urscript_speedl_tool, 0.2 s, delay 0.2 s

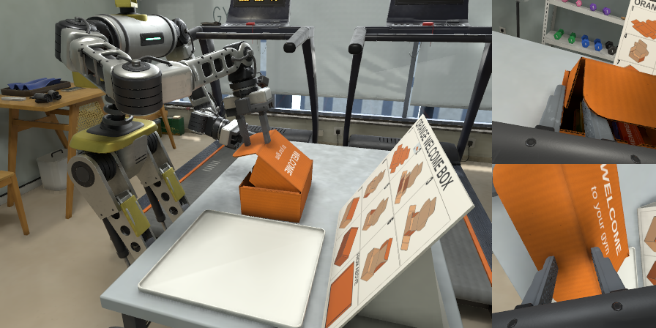R 26 289 877, 23 97 -8, 91 -24 -35, 44. L 53 337 996, 93 21 -29, -30 -2 -95, 24. Base. Camera 1219, 0 38 93, 100 1 0

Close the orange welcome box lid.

speedl(in_tool([-0.004, -0.011, 0.042, -0.42, 0.03, -0.17]), a=5) # right
rq_move(152) # right
speedl(in_tool([0.022, -0.143, -0.021, -0.48, -0.16, 0.31]), a=5) # left
rq_move(199) # left
set_base([0.000, 0.000, 0.00])
